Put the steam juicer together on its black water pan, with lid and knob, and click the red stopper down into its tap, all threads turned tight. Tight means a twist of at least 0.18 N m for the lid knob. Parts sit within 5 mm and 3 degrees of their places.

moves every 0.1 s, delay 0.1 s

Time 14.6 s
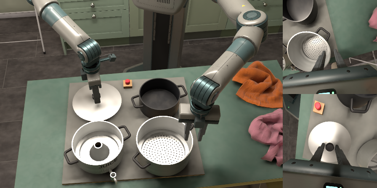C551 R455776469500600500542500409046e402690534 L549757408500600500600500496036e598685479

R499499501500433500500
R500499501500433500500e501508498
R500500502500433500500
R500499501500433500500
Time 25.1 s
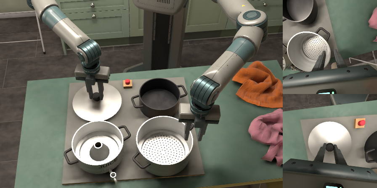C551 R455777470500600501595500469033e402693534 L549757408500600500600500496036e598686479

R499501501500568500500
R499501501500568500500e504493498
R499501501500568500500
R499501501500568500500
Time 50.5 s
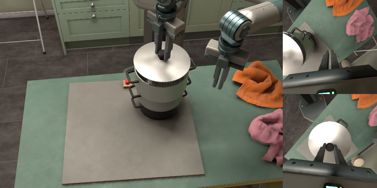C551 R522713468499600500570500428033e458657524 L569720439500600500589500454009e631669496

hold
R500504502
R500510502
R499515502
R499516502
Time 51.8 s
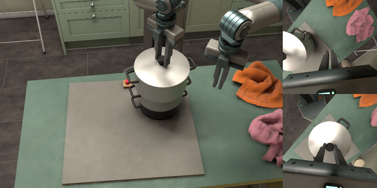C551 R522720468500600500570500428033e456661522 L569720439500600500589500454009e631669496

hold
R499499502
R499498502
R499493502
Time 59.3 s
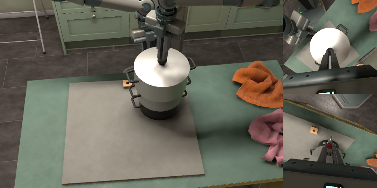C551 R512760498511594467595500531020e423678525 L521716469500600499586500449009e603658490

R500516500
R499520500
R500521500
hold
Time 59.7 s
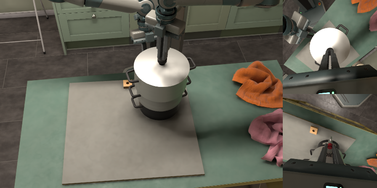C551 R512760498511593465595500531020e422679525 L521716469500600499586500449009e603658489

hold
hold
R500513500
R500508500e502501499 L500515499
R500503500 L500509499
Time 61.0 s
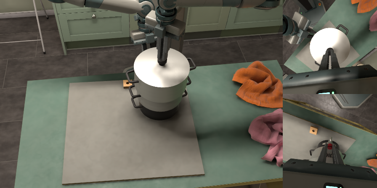C551 R512761498511594467595500531022e423678525 L521716468500600500586500449009e604658490

hold
hold
L500499501500500500540
R499495503 L500494501500500500540e497495501
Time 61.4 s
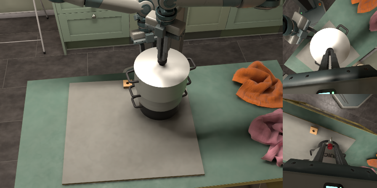C551 R512760498511594467595500531037e423678525 L521716469500600500586500449009e604658490

R499488505 L500486502500500500540
R497474511 L499474502500500500540
R495463516500500500540 L499465502500500500540
R494456521500500500540 L499466502500500500540
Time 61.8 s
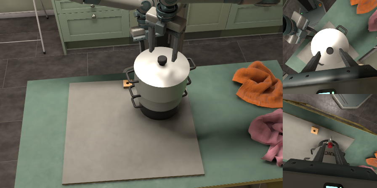C551 R511754500511594467595500531039e421673527 L522709468499600500586501449091e603654491

R493456523500500500540 L499474502500500500537
R493464520500500500540 L499485502
R495475515500500500540
R497486508501500500520
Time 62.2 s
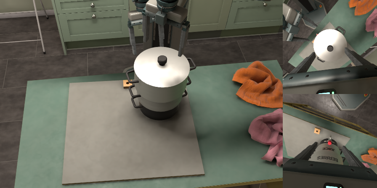C551 R509741507511594467595500531118e419664532 L521702469499600500586501449128e602652492

L500499501
hold
hold
hold
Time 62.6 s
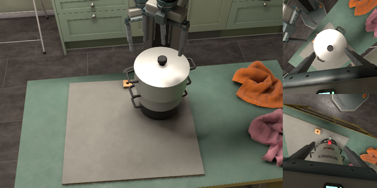C551 R509739507511594468595500531128e418664533 L521702469499600500586501449128e602652492

hold
hold
hold
L500500501
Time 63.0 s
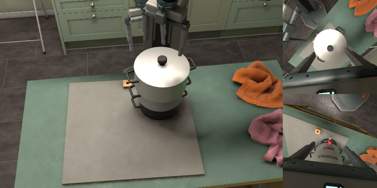C551 R509739507511594468595500531128e418664533 L521702469499600500586501449128e602652492

hold
L500500501
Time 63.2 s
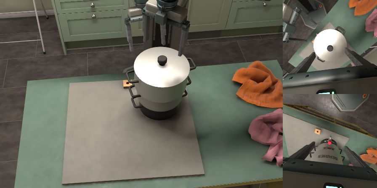C551 R509739507511594468595500531128e418664533 L521702469499600500586501449128e602652492

L500500501
hold
hold
hold
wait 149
done
